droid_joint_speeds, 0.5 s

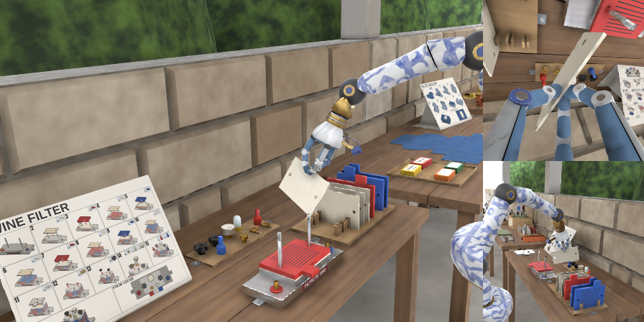R joints -14 20 4 95 14 40 -62, 589 206 224, 37 30 -88, 26 88 41, 0, tips 0 -11 146, 6 4 145, -5 4 146. Torso joints 481. Base. Camera -88 1308 630, 62 -73 -28, -77 -64 -5

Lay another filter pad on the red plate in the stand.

[-0.42, -0.13, -0.02, 0.63, 0.38, -1.36, 0.42, 0.97, 0.000, 0.000, 0.000, 0.000, 0.000, 0.000, 0.000, 0.000, 0.000, 0.000, 0.000, 0.000, 0.000]
